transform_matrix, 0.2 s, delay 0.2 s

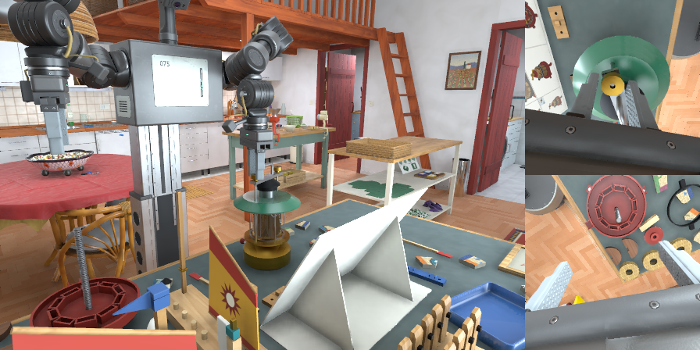R 480 -448 401, 0 0 -100, 96 -29 0, 110. L 553 -16 281, 0 -1 -100, -96 28 0, 35. Base. Camera 1194 -589 490, -71 66 -24, 68 73 0
right matrix: 0.287 0.958 0.002 0.480 0.958 -0.287 -0.003 -0.448 -0.002 0.003 -1.000 0.401; gripper: 0.110
left matrix: -0.285 -0.959 0.000 0.553 -0.959 0.285 -0.005 -0.016 0.005 -0.001 -1.000 0.281; gripper: 0.035
base: 0.000 0.000 0.000

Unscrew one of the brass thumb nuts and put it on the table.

right matrix: 0.287 0.958 0.002 0.480 0.958 -0.287 -0.003 -0.449 -0.002 0.003 -1.000 0.400
left matrix: -0.285 -0.959 -0.006 0.554 -0.959 0.285 -0.002 -0.017 0.004 0.005 -1.000 0.281; gripper: 0.000
